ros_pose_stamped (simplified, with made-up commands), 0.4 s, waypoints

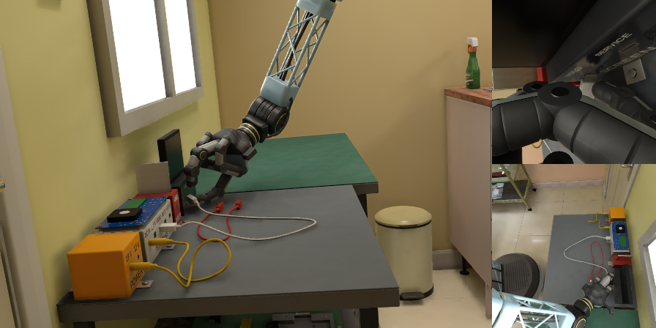R 864 -368 857, 79 42 -45, -33 -32 -89, 22, tips 0 -14 167, 30 -53 59, 0 31 178, -30 -54 58. Camera 1006 782 1126, -22 -96 -20, -97 24 -10
pose: {position: {x: 0.8639, y: -0.3678, z: 0.8569}, orientation: {x: -0.755, y: 0.392, z: -0.301, w: 0.432}}
gripper: {position: 0.0217}
thumb: {thumb_x: 0.0000, thumb_y: -0.0143, thumb_z: 0.1669}
index: {index_x: 0.0303, index_y: -0.0529, index_z: 0.0594}
middle: {middle_x: 0.0000, middle_y: 0.0307, middle_z: 0.1781}
ring: {ring_x: -0.0303, ring_y: -0.0538, ring_z: 0.0576}

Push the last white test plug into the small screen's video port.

pose: {position: {x: 0.8703, y: -0.3477, z: 0.8528}, orientation: {x: -0.841, y: 0.376, z: -0.320, w: 0.221}}
gripper: {position: 0.0214}
thumb: {thumb_x: 0.0000, thumb_y: -0.0154, thumb_z: 0.1676}
index: {index_x: 0.0303, index_y: -0.0521, index_z: 0.0573}
middle: {middle_x: 0.0000, middle_y: 0.0308, middle_z: 0.1781}
ring: {ring_x: -0.0303, ring_y: -0.0529, ring_z: 0.0554}
